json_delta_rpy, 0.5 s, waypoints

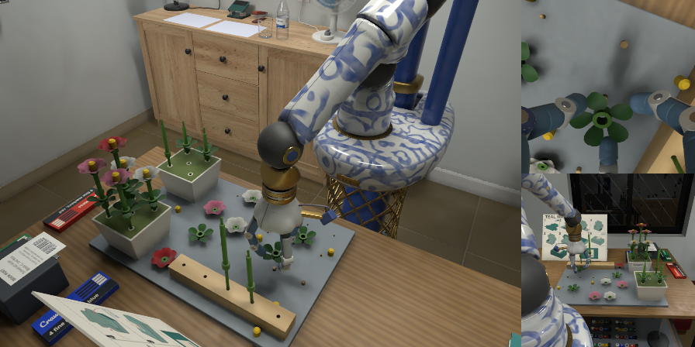R 525 12 851, 0 0 -100, 98 -19 0, 44, tips 0 -29 147, 27 15 147, -26 15 147. Base. Camera 968 263 1426, -67 -44 -60, -54 84 -1

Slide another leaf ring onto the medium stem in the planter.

{"arm": {"position": {"x": -24.2, "y": -112.8, "z": 70.5}, "rotation": {"roll": -0.3, "pitch": 0.4, "yaw": -6.5}, "grip": 0.20, "thumb": {"thumb_x": 0.0, "thumb_y": 2.2, "thumb_z": -0.5}, "index": {"index_x": -2.7, "index_y": -1.8, "index_z": -0.6}, "middle": {"middle_x": 1.2, "middle_y": -1.1, "middle_z": -0.5}}}
